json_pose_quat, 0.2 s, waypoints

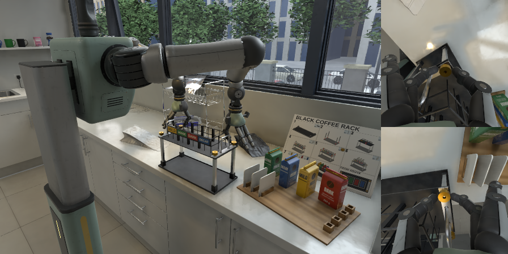R 548 -279 207, 0 0 -100, -4 -100 0, 24, tips 0 -23 144, 23 90 139, 0 19 146, -23 91 139. L 537 80 206, 1 0 -100, 83 -56 0, 27, tips 0 25 144, 23 -93 137, 0 -20 146, -23 -93 137. Base. Camera -325 -874 661, 66 67 -34, 71 -71 -2
{"right": {"position": [0.548, -0.279, 0.207], "rotation": [0.001, -1.000, 0.019, -0.001], "gripper": 0.024, "thumb": [0.000, -0.023, 0.144], "index": [0.023, 0.090, 0.139], "middle": [0.000, 0.019, 0.146], "ring": [-0.023, 0.091, 0.139]}, "left": {"position": [0.537, 0.080, 0.206], "rotation": [0.000, -0.882, -0.471, -0.004], "gripper": 0.027, "thumb": [0.000, 0.025, 0.144], "index": [0.023, -0.093, 0.137], "middle": [0.000, -0.020, 0.146], "ring": [-0.023, -0.093, 0.137]}, "base": [0.000, 0.000, 0.000]}

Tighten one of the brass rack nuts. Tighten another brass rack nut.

{"right": {"position": [0.548, -0.278, 0.207], "rotation": [0.001, -1.000, 0.020, -0.001], "gripper": 0.023, "thumb": [0.000, -0.023, 0.145], "index": [0.023, 0.102, 0.129], "middle": [0.000, 0.018, 0.146], "ring": [-0.023, 0.103, 0.129]}, "left": {"rotation": [0.001, -0.883, -0.470, -0.004], "thumb": [0.000, 0.024, 0.145], "index": [0.023, -0.102, 0.129], "middle": [0.000, -0.019, 0.147], "ring": [-0.023, -0.103, 0.129]}}
